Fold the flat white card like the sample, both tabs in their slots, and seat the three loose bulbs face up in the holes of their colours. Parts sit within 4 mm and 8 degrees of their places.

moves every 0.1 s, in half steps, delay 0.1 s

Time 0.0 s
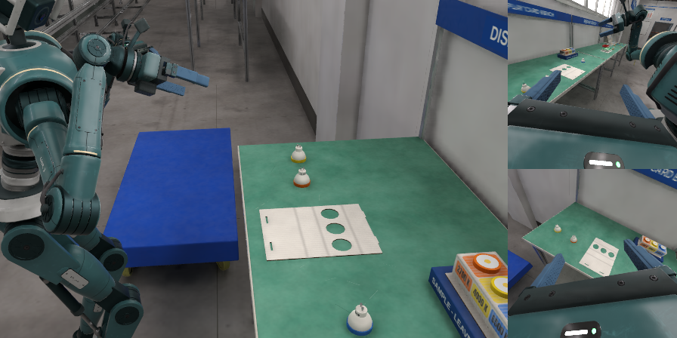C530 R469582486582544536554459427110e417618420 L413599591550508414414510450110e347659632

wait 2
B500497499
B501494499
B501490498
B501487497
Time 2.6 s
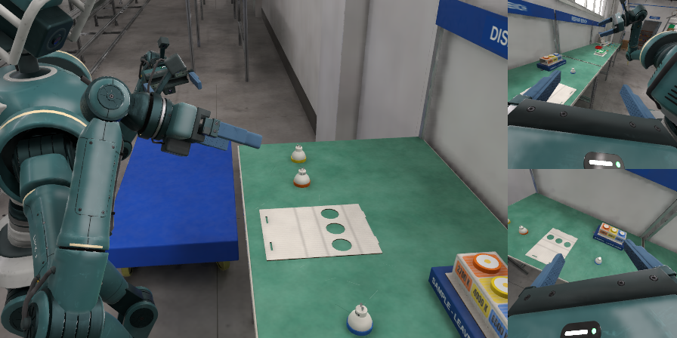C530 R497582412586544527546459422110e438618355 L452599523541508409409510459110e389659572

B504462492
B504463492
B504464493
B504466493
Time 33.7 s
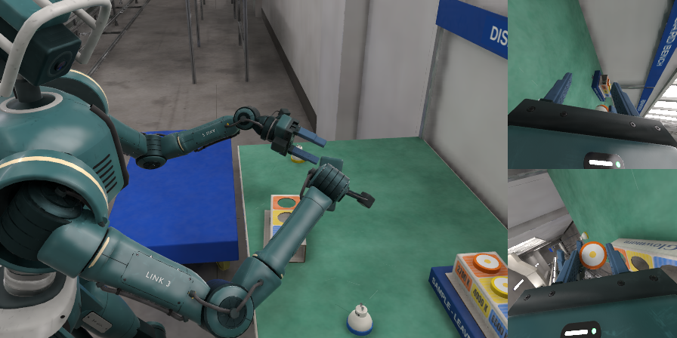C530 R542642479513553584485585449048e487642383 L543638516588534466513416448072e425648538

R449506512468468444500 L471536608550494523500
R451506509468466444500 L471536608550494523500
R451506509468466446500 L472536610550494521500
R453504509468468448500 L471536608548494521500
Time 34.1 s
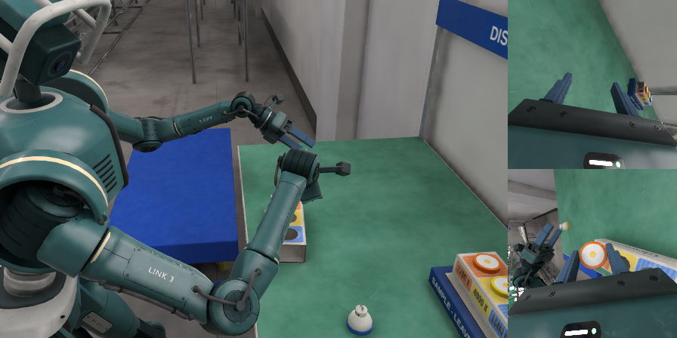C530 R531643481519565574531567433048e489639381 L537646538581557486527443423072e421640549

R453504509468468446500 L471534608548494523500
R453502511468468444500 L469532608548494523500
R455502509470470448500 L473528598545496519500
R457502511473470452500 L476524586539496517500
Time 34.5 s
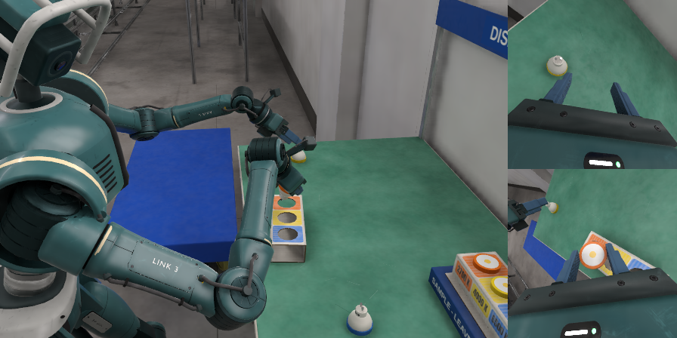C530 R522644483530572563567531432048e492635381 L531653561572569512537477410072e419634554

R466502508477476461500 L483518567529496514500
R476500506484482471500 L487512549521496509500
R486500503489490483500 L490508529514498505500
R492500501 L495504510
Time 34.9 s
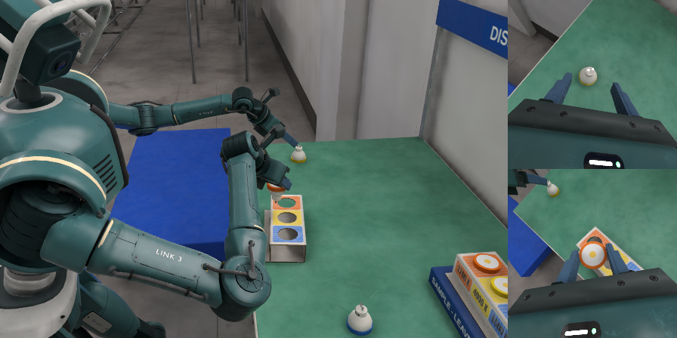C530 R515644485540572558581502442048e494631383 L528656574565571527540498408072e418631556

R498500500 L500502502
hold
hold
R509510513 L510514503500500500493
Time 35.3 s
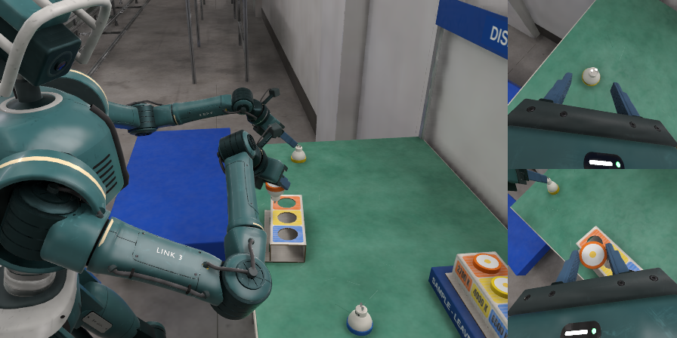C530 R515644485540572557582500442048e494631384 L528657575565571528540500408072e418631556

R520520531 L523528508
R531534546 L535544512
R535542548 L541550513
R527548536 L535550512
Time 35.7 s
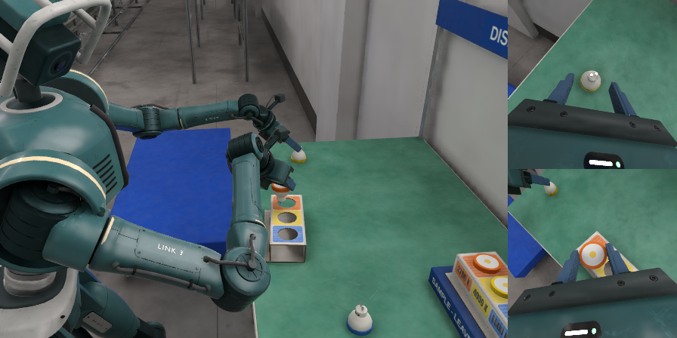C530 R520650492540572556582500442048e493631388 L533664577565571528540500408065e422632554

R513550519 L523544508
R505546508 L512534505
R502538502 L506528504
R500530500 L502522502
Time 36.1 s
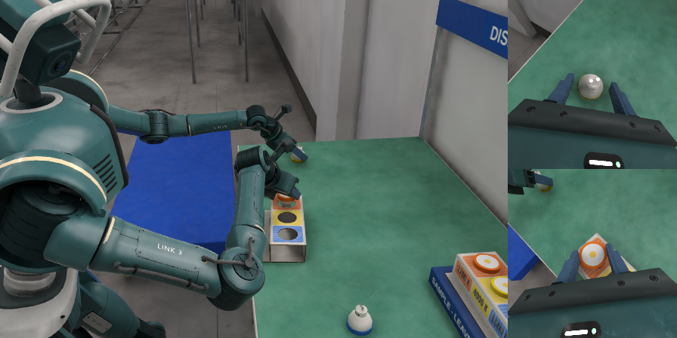C530 R522659496540572557582500442048e491634392 L538672578565571528540500408065e427634549

R500524498 L500516500
R500512500
R500504500
hold
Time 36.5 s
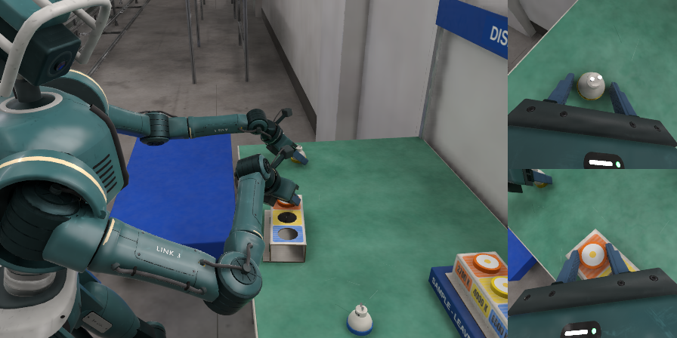C530 R522663495540572557582500442048e490636392 L538675578565570528540500408065e428635549

R500502500500500500511 L500500500500500500476
hold
hold
hold
hold
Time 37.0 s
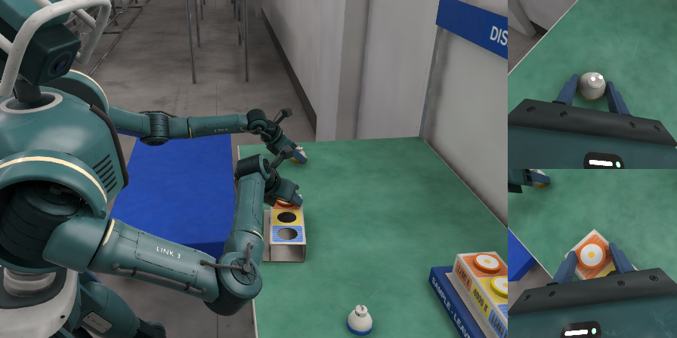C530 R523663495541572557582500442059e490636392 L538675578565570528540500408049e428635549

hold
L500500500500500500492
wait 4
R498476500 L500476502
R500448500502500504513 L502446498
R510428493509508515500 L505416486494500498500
